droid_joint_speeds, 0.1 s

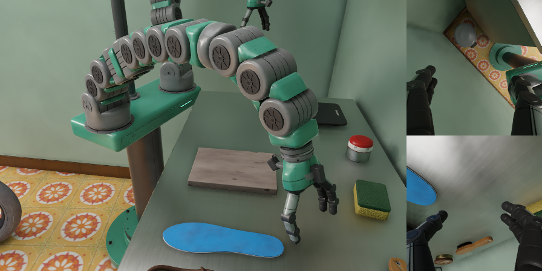R joints 9 20 4 6 1 25 -89, 863 -408 950, 34 -2 -94, 29 95 9, 94, tips 0 -56 145, 12 55 147, -12 55 147. L joints 12 -4 22 24 -43 33 62, 332 433 1119, 0 0 -100, -36 -93 0, 126, tips 0 75 145, 12 -74 147, -12 -74 147. Camera 932 -916 1421, -47 72 -50, 84 54 -1

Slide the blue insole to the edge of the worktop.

[0.01, -0.01, 0.01, 0.06, 0.00, -0.07, -0.02, 0.25, 0.000, 0.000, 0.000, 0.000, 0.000, 0.000, 0.000, 0.000, 0.000, 0.00, 0.00, 0.00, 0.00, 0.00, 0.00, 0.00, 0.00, 0.000, 0.000, 0.000, 0.000, 0.000, 0.000, 0.000, 0.000, 0.000]
